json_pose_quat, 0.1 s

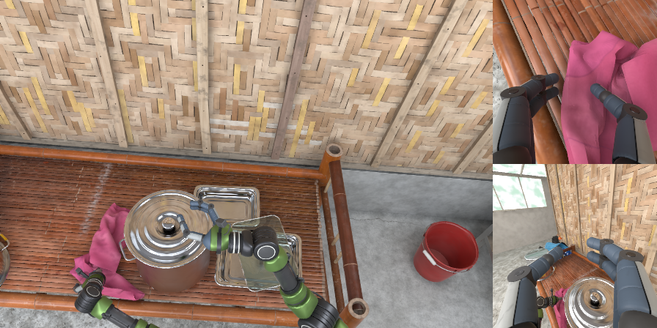R 450 495 693, 59 81 4, 81 -59 0, 35, tips 0 -27 146, 12 26 147, -12 26 146. L 479 939 24, 32 53 -79, 86 -51 0, 47, tips 0 32 145, 12 -32 146, -12 -32 146. Camera -176 384 1783, 60 -3 -80, 4 -100 7
{"right": {"position": [0.450, 0.495, 0.693], "rotation": [0.327, -0.619, -0.312, -0.642], "gripper": 0.035, "thumb": [0.000, -0.027, 0.146], "index": [0.012, 0.026, 0.147], "middle": [-0.012, 0.026, 0.146]}, "left": {"position": [0.479, 0.939, 0.024], "rotation": [0.160, -0.822, -0.466, -0.285], "gripper": 0.047, "thumb": [0.000, 0.032, 0.145], "index": [0.012, -0.032, 0.146], "middle": [-0.012, -0.032, 0.146]}}

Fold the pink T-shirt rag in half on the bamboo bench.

{"right": {"thumb": [0.000, -0.026, 0.146], "index": [0.012, 0.027, 0.147], "middle": [-0.012, 0.026, 0.147]}, "left": {"position": [0.482, 0.937, 0.020], "gripper": 0.037, "thumb": [0.000, 0.028, 0.145], "index": [0.012, -0.027, 0.146], "middle": [-0.012, -0.027, 0.146]}}
